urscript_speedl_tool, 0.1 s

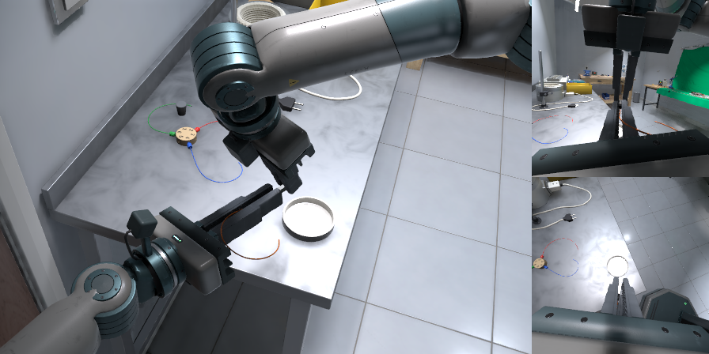R 63 550 539, 32 90 29, 67 0 -74, 10. L 37 563 515, 74 0 67, 65 -24 -72, 7. Camera 717, 4 71 70, 100 -6 0

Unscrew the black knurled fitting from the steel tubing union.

speedl(in_tool([0.000, 0.000, 0.000, 0.00, 0.00, 0.00]), a=5) # right
rq_move(255) # right
speedl(in_tool([0.000, 0.000, 0.000, 0.00, 0.00, 0.00]), a=5) # left
rq_move(255) # left
